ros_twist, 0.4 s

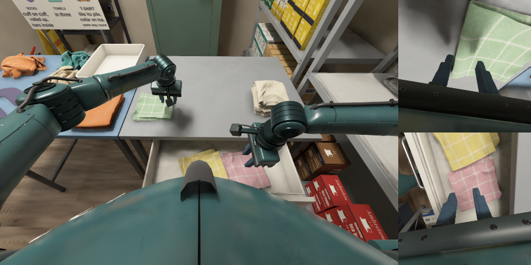R 348 -153 891, 10 14 -98, 99 3 11, 30. L 644 132 870, 33 10 -94, -1 99 10, 42. Base. Head 0 53. Camera 104 0 1346, 61 0 -79, 0 -100 0

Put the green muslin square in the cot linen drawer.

right_twist: {linear: {x: 0.000, y: 0.000, z: 0.000}, angular: {x: 0.00, y: 0.00, z: 0.00}}
right_gripper: {position: 0.030}
left_twist: {linear: {x: 0.000, y: 0.000, z: -0.018}, angular: {x: 0.00, y: 0.00, z: 0.00}}
left_gripper: {position: 0.046}
cmd_vel: {linear: {x: 0.000, y: 0.000}, angular: {z: 0.000}}
head: {pan: 0.00, tilt: 0.00}
